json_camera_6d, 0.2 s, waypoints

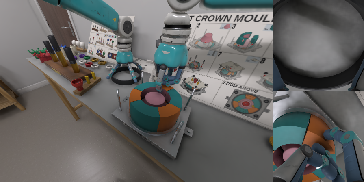R 87 -17 295, -1 78 62, 81 37 -46, 0, tips 0 22 81, 20 0 124, 0 -5 106, -21 0 124. L -55 -86 493, 0 79 62, 85 -32 41, 126, tips 0 95 108, 99 0 106, 0 -98 107, -98 0 107. Base. Head 11 38. Camera 250, 0 -78 -62
{"right": {"position": [0.087, -0.017, 0.295], "rotation": [0.589, -0.498, 0.636, 0.808, 0.372, -0.457], "gripper": 0.000, "thumb": [0.000, 0.022, 0.081], "index": [0.020, 0.000, 0.124], "middle": [0.000, -0.005, 0.106], "ring": [-0.021, 0.000, 0.124]}, "left": {"position": [-0.055, -0.086, 0.493], "rotation": [-0.523, -0.524, 0.673, 0.853, -0.325, 0.409], "gripper": 0.126, "thumb": [0.000, 0.095, 0.108], "index": [0.099, 0.000, 0.106], "middle": [0.000, -0.098, 0.107], "ring": [-0.098, 0.000, 0.107]}, "base": [0.000, 0.000, 0.000], "head": [0.200, 0.667]}

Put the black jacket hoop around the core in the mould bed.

{"right": {"position": [0.088, -0.015, 0.297], "rotation": [0.581, -0.507, 0.637, 0.814, 0.362, -0.455], "gripper": 0.000, "thumb": [0.000, 0.023, 0.084], "index": [0.014, 0.000, 0.122], "middle": [0.000, -0.010, 0.101], "ring": [-0.014, 0.000, 0.121]}, "left": {"position": [-0.055, -0.086, 0.493], "rotation": [-0.515, -0.528, 0.676, 0.857, -0.323, 0.401], "gripper": 0.125, "thumb": [0.000, 0.098, 0.106], "index": [0.099, 0.000, 0.106], "middle": [0.000, -0.099, 0.105], "ring": [-0.099, 0.000, 0.105]}, "base": [0.001, 0.000, 0.000], "head": [0.192, 0.666]}
